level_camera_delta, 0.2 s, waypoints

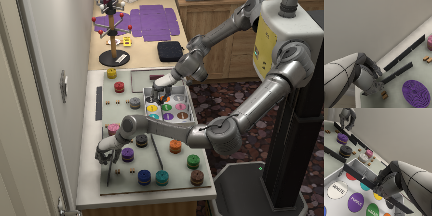R -1 1123 1466, -9 100 3, -99 -8 -13, 0, tips 17 44 134, 26 58 135, 7 58 135, -11 46 60. L -206 1153 1112, 0 100 0, 100 0 -1, 18, tips 16 -33 134, 25 -68 135, 6 -68 135, -11 -44 72. Base. Camera 1217, 0 62 78, 100 0 0

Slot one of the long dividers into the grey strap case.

R500502496500500500500t500515494i498493498m499494497r500500500 L499500500500500500501t500500500i500499500m500500500r500500500 B500500500
